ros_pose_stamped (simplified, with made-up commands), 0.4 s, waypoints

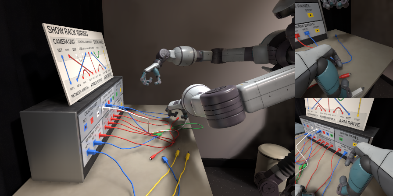R 783 -350 1003, -15 45 -88, 94 34 1, 21, tips 24 29 134, 25 87 135, 9 54 93. L 615 -256 819, -13 -44 -89, -92 39 -6, 27, tips 24 -25 134, 24 -91 136, 9 -54 92. Base. Camera 698 960 1275, 8 -96 -26, -100 -8 -1
right_pose: {position: {x: 0.7827, y: -0.3499, z: 1.0028}, orientation: {x: -0.555, y: -0.796, z: -0.144, w: 0.195}}
right_gripper: {position: 0.0213}
right_thumb: {thumb_x: 0.0242, thumb_y: 0.0289, thumb_z: 0.1336}
right_index: {index_x: 0.0251, index_y: 0.0871, index_z: 0.1352}
right_middle: {middle_x: 0.0087, middle_y: 0.0541, middle_z: 0.0929}
left_pose: {position: {x: 0.6153, y: -0.2561, z: 0.8191}, orientation: {x: 0.530, y: -0.814, z: 0.154, w: 0.178}}
left_gripper: {position: 0.0275}
left_thumb: {thumb_x: 0.0240, thumb_y: -0.0249, thumb_z: 0.1343}
left_index: {index_x: 0.0244, index_y: -0.0911, index_z: 0.1361}
left_middle: {middle_x: 0.0090, middle_y: -0.0544, middle_z: 0.0923}
base: {forward: 0.0000, left: 0.0000, turn_left: 0.000}

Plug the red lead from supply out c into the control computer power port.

right_pose: {position: {x: 0.7827, y: -0.3503, z: 1.0024}, orientation: {x: -0.555, y: -0.796, z: -0.144, w: 0.195}}
right_gripper: {position: 0.0207}
right_thumb: {thumb_x: 0.0242, thumb_y: 0.0287, thumb_z: 0.1336}
right_index: {index_x: 0.0251, index_y: 0.0877, index_z: 0.1351}
right_middle: {middle_x: 0.0087, middle_y: 0.0541, middle_z: 0.0930}
left_pose: {position: {x: 0.6182, y: -0.2594, z: 0.7940}, orientation: {x: 0.536, y: -0.812, z: 0.130, w: 0.192}}
left_gripper: {position: 0.0142}
left_thumb: {thumb_x: 0.0239, thumb_y: -0.0331, thumb_z: 0.1333}
left_index: {index_x: 0.0261, index_y: -0.0816, index_z: 0.1356}
left_middle: {middle_x: 0.0090, middle_y: -0.0544, middle_z: 0.0924}
base: {forward: 0.0001, left: 0.0000, turn_left: 0.000}
